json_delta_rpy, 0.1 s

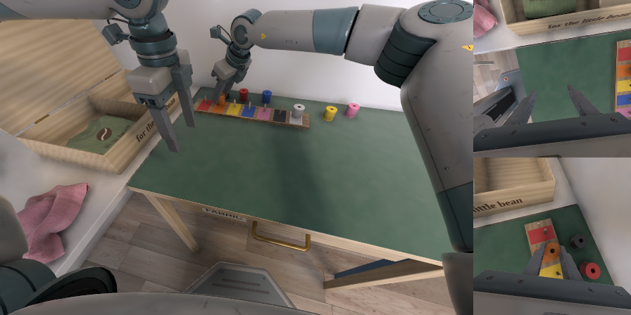R 716 148 845, 25 40 -88, 85 -53 0, 36. L 428 177 913, 0 0 -100, 99 -12 0, 80. Base. Camera 132 11 1193, 64 8 -76, 12 -99 0

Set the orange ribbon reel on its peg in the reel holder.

{"right": {"position": {"x": -0.3, "y": -0.1, "z": -1.7}, "grip": 0.26}}
